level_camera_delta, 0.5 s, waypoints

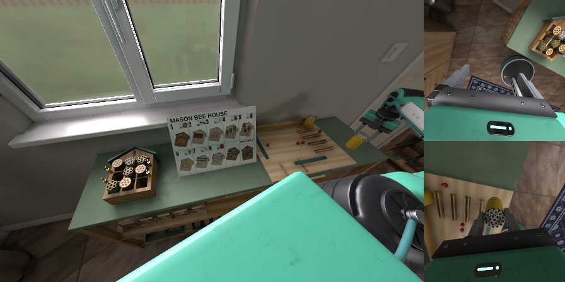R 736 499 481, 0 100 1, 56 0 -83, 44. L -654 213 66, 0 100 0, 88 0 48, 110. Base. Head -28 48. Camera 656, 0 74 67, 100 0 0

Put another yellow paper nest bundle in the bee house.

R419418490499497500495 L500500500500500500500 B500500500
